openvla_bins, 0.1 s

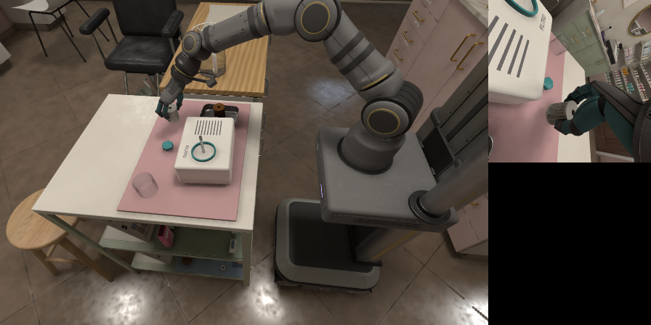R -228 -162 771, -22 41 89, -66 60 -44, 33, tips 13 17 104, 20 63 105, 6 63 105. Base. Camera 619, -1 -60 -80

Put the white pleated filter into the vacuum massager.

133 126 112 128 127 128 59 128 128 128 128 128 128 128 128 128 128 128 128
